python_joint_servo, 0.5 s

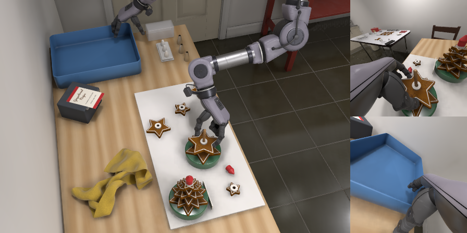R joints 34 -19 44 152 44 -160, 621 41 53, 0 0 -100, 100 0 0, 96, tips 15 -12 123, 26 105 124, 5 106 125, -16 106 122, -40 102 103. L joints 1 30 77 -9 -92 152, 351 631 84, 31 34 -89, 82 -57 6, 35, tips 15 -11 125, 23 -77 126, 5 -45 63, -12 -43 56, -28 -40 51. Torso joints 717. Base. Camera 486 1317 1062, -3 -62 -78, -100 5 -1
right.servo_j([0.587, -0.331, 0.770, 2.656, 0.768, -2.799])
right.gripper.move(0.096)
right.move_thumb(0.015, -0.012, 0.123)
right.move_index(0.026, 0.105, 0.124)
right.move_middle(0.005, 0.106, 0.125)
right.move_ring(-0.016, 0.106, 0.122)
right.move_little(-0.040, 0.102, 0.103)
left.servo_j([0.011, 0.525, 1.340, -0.160, -1.604, 2.650])
left.gripper.move(0.035)
left.move_thumb(0.015, -0.011, 0.125)
left.move_index(0.023, -0.077, 0.126)
left.move_middle(0.005, -0.045, 0.063)
left.move_ring(-0.012, -0.043, 0.056)
left.move_little(-0.028, -0.040, 0.051)
torso.move(0.717)
base.move(0.000, 0.000, 0.000)

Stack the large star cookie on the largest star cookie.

right.servo_j([0.587, -0.330, 0.770, 2.657, 0.768, -2.800])
left.servo_j([0.023, 0.501, 1.278, -0.187, -1.552, 2.661])
left.gripper.move(0.040)
left.move_thumb(0.015, -0.006, 0.125)
left.move_index(0.023, -0.081, 0.126)
